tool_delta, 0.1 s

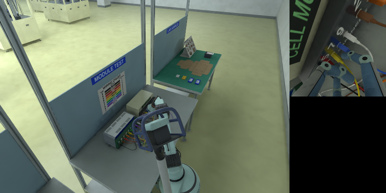R 12 1286 1380, -43 87 24, 76 49 -42, 30, tips 0 28 101, 19 8 143, -19 8 143. Base. Camera 1350, -1 61 79, 100 1 0

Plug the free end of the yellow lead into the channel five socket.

R500500504500500500495t500501501i497494502m504491501 B500500500
